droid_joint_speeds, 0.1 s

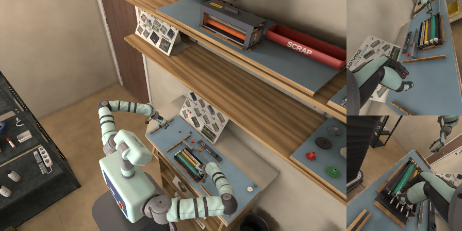R joints 92 62 -102 106 132 -37 -41, 443 -112 77, 0 -1 -100, 0 100 -1, 0, tips 13 31 104, 13 49 106, 5 37 55. L joints 65 94 -67 114 115 -45 -2, 466 301 151, 0 -1 -100, -71 71 -1, 18, tips 13 -24 105, 18 -55 105, 3 -54 105. Torso joints 248. Base. Camera -93 -564 1418, 40 53 -74, 78 -63 -3

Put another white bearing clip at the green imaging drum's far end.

[0.00, 0.00, 0.00, 0.00, 0.00, 0.00, 0.00, 0.99, 0.000, 0.000, 0.000, 0.000, 0.000, 0.000, 0.000, 0.000, 0.000, 0.00, 0.00, 0.00, 0.00, 0.00, 0.00, 0.00, 0.78, 0.000, 0.000, 0.000, 0.000, 0.000, 0.000, 0.000, 0.000, 0.000, 0.000, 0.000, 0.000, 0.00]
